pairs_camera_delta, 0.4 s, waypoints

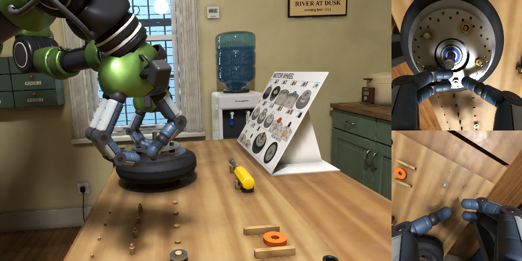R -71 41 428, 4 98 18, -81 14 -58, 16, tips 0 -17 130, 12 16 131, -12 16 131. L -94 41 767, 4 98 18, 98 -1 -17, 14, tips 0 16 129, 12 -14 130, -12 -15 131. Base. Camera 284, -4 -98 -18

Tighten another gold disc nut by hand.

R: position x=+0 y=+0 z=+0 grip=+1 thumb thumb_x=+0 thumb_y=+1 thumb_z=+0 index index_x=+0 index_y=+0 index_z=+0 middle middle_x=+0 middle_y=+0 middle_z=+0 | L: position x=-2 y=+0 z=+1 rotation rx=-0.7 ry=-16.6 rz=-2.9 grip=+1 thumb thumb_x=+0 thumb_y=+0 thumb_z=+1 index index_x=+0 index_y=+0 index_z=+0 middle middle_x=+0 middle_y=+0 middle_z=+0 | base forward=+0 left=+0 turn_left=+0.0
